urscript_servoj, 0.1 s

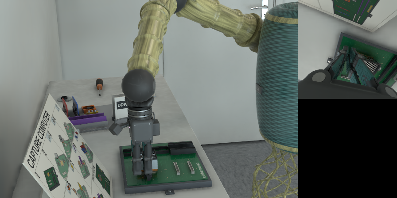R joints 119 -17 59 73 -48 -65 72, 661 384 58, 0 0 -100, 3 -100 0, 7. Torso joints 521. Camera 766 1522 626, -11 -94 -31, -99 12 -3
servoj([2.0688, -0.3030, 1.0348, 1.2741, -0.8443, -1.1423, 1.2510])
rq_move(239)
set_torso([0.521])

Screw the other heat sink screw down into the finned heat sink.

servoj([2.0723, -0.3062, 1.0271, 1.2751, -0.8362, -1.1355, 1.2825])
rq_move(254)
